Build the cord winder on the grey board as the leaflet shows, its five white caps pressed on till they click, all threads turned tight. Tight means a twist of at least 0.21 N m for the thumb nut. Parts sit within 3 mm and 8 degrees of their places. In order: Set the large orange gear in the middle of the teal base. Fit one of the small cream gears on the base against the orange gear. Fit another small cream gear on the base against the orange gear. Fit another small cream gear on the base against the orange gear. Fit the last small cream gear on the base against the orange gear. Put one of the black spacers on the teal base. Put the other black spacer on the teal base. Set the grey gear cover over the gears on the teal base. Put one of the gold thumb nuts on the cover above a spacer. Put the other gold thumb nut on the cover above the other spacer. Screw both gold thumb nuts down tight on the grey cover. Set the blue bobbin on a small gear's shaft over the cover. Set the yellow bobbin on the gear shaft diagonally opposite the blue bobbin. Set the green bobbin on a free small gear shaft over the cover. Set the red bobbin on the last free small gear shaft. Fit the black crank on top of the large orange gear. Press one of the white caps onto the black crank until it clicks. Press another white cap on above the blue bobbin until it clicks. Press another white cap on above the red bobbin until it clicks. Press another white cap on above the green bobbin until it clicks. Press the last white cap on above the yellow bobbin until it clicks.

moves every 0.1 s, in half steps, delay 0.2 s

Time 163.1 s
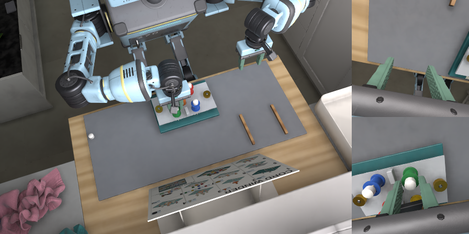C562 R484740391499600500405499470030e407693386 L554728427500600500404500472060e605696481

R472442493
R440446488
R415462481
R404488480e407502511
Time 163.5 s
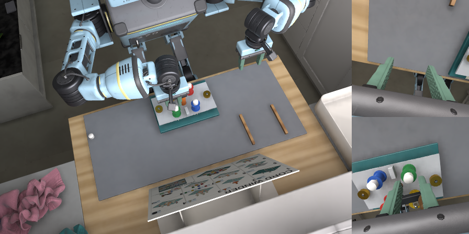C562 R480731391500600500405500470030e401689387 L555728428500600500404500472060e605696481

R399506479499500502500e401510516
R398516481e401514522
R398520481e404518528
R399518479
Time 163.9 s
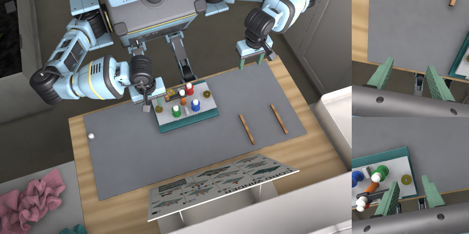C562 R459729386500600500405500470042e380691391 L554728427500600500404500472060e605696481

R399518479
R399518479
R398518481
R401518480
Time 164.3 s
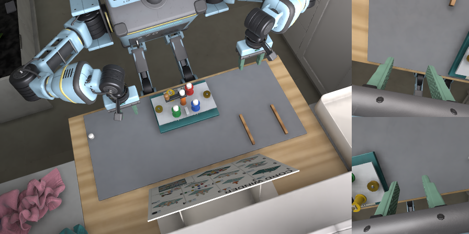C562 R437733382500600500405500470042e360696399 L554728427500600500404500472060e605696481

R401522480499502502500e429512558
R401526480
R407540482
R416554484
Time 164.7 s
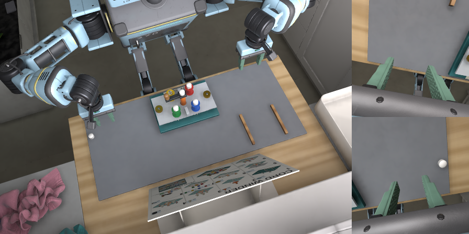C562 R415737378501600500404501471042e345699412 L554728427500600500404500472060e605696481

R440558488
R469556494
R490538497
R497516500
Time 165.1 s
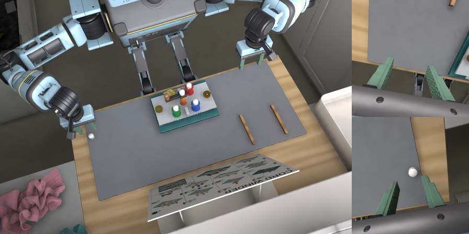C562 R400749375501600500404501471042e338704420 L554728427500600500404500472060e605696481

hold
R500500500
hold
R504510498
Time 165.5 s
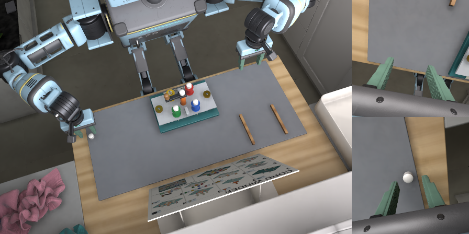C562 R399752375501600500404501471042e337704421 L554728427500600500404500472060e605696481

R508528499
R507532501
R503524500
R500514500
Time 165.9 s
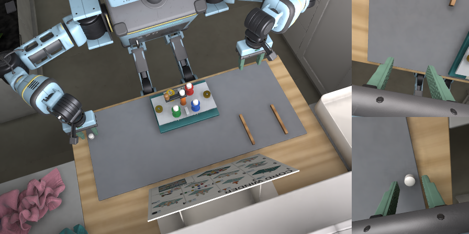C562 R400757375500600500404501471042e338705420 L554728427500600500404500472060e605696481

hold
hold
R500498500499498502460
R500498500499498502460
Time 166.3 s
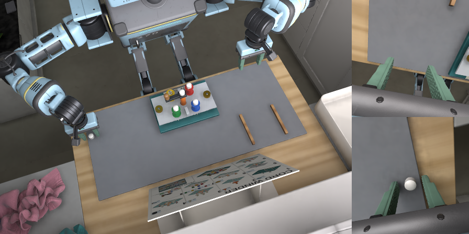C562 R400759375501600500404501471042e338706420 L554728427500600500404500472060e605696481

R500500500500500500462
hold
R500500500
R506476502
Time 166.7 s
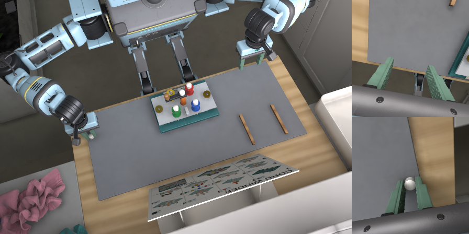C562 R400758375500600500404500471019e338706420 L554728427500600500404500472060e605696481

R515446507
R540434517e519478476
R569442529e530474462
R587454538
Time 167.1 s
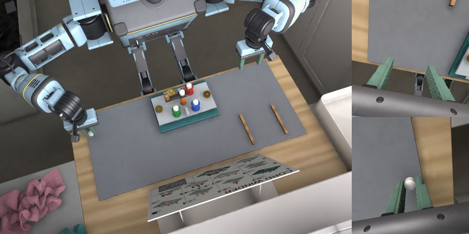C562 R404749376500600500404500471019e339703418 L554728427500600500404500472060e605695481

R592464542501500498500
R595468542
R596472543
R598474544e577478444
